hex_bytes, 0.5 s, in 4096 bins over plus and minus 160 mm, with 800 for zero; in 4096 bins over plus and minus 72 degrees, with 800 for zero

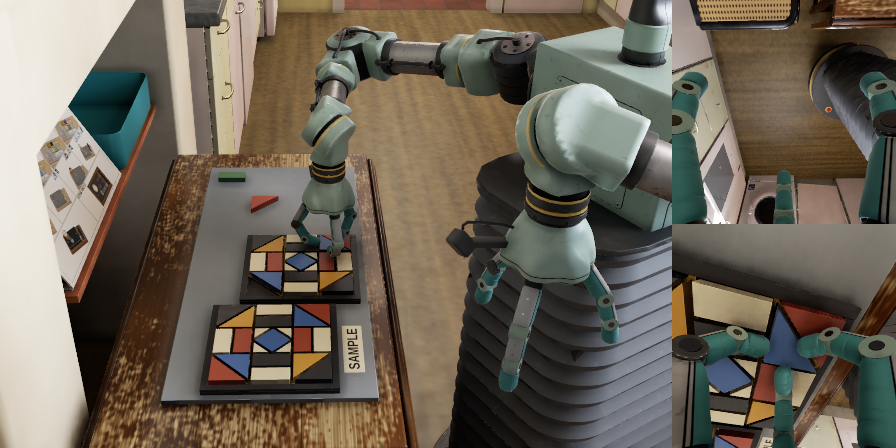R -5 821 1266, 0 100 0, 97 0 -23, 28, tips 0 -23 132, 19 11 133, -19 10 132. L 218 547 679, 0 100 0, -51 0 86, 142, tips 0 82 147, 71 -41 147, -71 -41 147. Base. Camera 1600, 1 52 85, 100 -1 0

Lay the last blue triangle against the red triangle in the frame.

800800800800800800C768007BE81186583382F7B882281A800800800800800800000800800800800800800800800800800800800
